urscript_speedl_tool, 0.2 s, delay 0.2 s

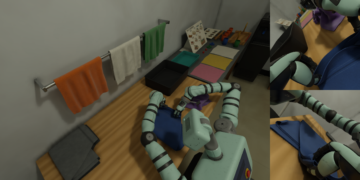R 243 836 597, -18 97 -14, -77 -22 -60, 12, tips 12 26 104, 18 50 106, 4 52 106. L 141 835 691, -3 100 -6, -53 -7 -84, 8, tips 12 -31 103, 18 -50 105, 4 -53 105. Base. Camera 1644, -6 68 73, 100 9 0

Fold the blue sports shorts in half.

speedl(in_tool([-0.002, -0.002, -0.001, 0.00, 0.00, 0.00]), a=5) # right
rq_move(182) # right
set_thumb([-0.001, 0.006, 0.000]) # right
set_index([0.000, -0.006, 0.000]) # right
set_middle([0.002, -0.006, -0.001]) # right
speedl(in_tool([0.000, 0.000, 0.000, 0.00, 0.00, 0.00]), a=5) # left
rq_move(165) # left
set_thumb([-0.002, 0.008, -0.002]) # left
set_index([0.000, 0.006, 0.003]) # left
set_middle([0.000, 0.000, 0.000]) # left
set_base([0.000, 0.000, 0.00])
